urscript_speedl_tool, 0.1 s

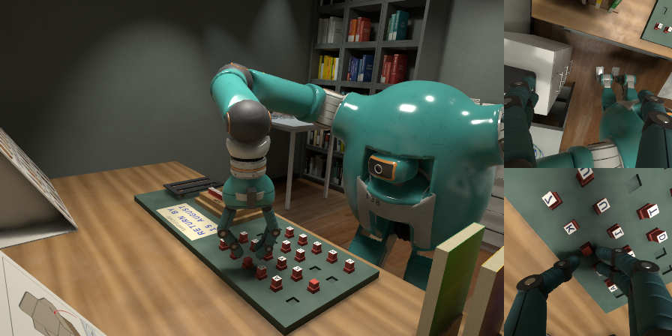R 8 317 543, 4 100 4, 99 -5 15, 20, tips 0 -19 146, 12 18 147, -12 18 147. L 472 54 484, -1 100 1, -77 -1 64, 126, tips 0 75 145, 12 -74 147, -12 -74 147. Base. Camera 376, 1 29 96, 100 -4 0

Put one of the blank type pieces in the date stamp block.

speedl(in_tool([0.001, -0.007, 0.061, 0.00, 0.00, 0.00]), a=5) # right
rq_move(234) # right
set_thumb([0.000, 0.025, 0.000]) # right
set_index([0.000, -0.029, 0.001]) # right
set_middle([0.000, -0.024, 0.001]) # right
speedl(in_tool([0.000, 0.000, 0.000, 0.00, 0.00, 0.00]), a=5) # left
rq_move(0) # left
set_thumb([0.000, 0.000, 0.000]) # left
set_index([0.000, 0.000, 0.000]) # left
set_middle([0.000, 0.000, 0.000]) # left
set_base([0.000, 0.000, 0.00])
